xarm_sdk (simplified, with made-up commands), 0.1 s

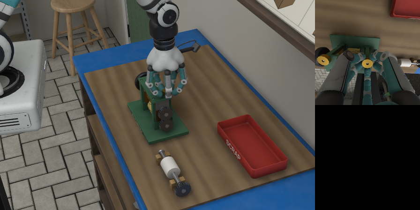R 495 167 151, 0 0 -100, -60 -80 1, 30, tips 0 -22 147, 21 -7 147, 14 19 146, -14 19 146, -19 -6 147. Base. Camera 362 -1067 986, 7 81 -58, 99 -12 -6
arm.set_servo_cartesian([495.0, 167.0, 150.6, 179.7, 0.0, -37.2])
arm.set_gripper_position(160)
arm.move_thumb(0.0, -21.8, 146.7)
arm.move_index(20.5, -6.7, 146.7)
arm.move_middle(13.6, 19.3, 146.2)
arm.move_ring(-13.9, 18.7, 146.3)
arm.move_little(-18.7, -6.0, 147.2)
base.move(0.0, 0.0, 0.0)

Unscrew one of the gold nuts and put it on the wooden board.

arm.set_servo_cartesian([495.4, 166.8, 149.9, 179.6, -0.1, -37.0])
arm.set_gripper_position(37)
arm.move_thumb(0.0, -6.0, 139.1)
arm.move_index(-0.8, -0.7, 135.2)
arm.move_middle(2.8, 3.5, 136.4)
arm.move_ring(-2.2, 3.0, 136.5)
arm.move_little(0.6, -0.1, 135.1)
base.move(-0.1, 0.0, 0.0)
